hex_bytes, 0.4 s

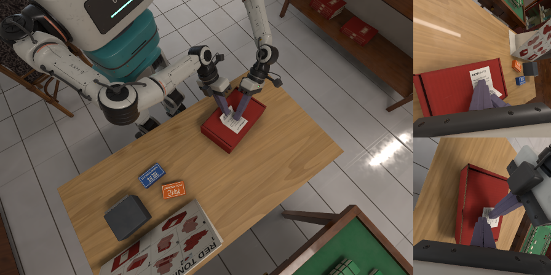R 74 721 369, 39 86 -33, 66 -51 -55, 0. L 122 736 349, -33 76 -56, -56 -64 -53, 0. Base. Camera 1600, -1 94 33, 100 1 0

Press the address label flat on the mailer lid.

80A7FA7FF7EB8027FCE7A8007F9807800800800FFF800800800
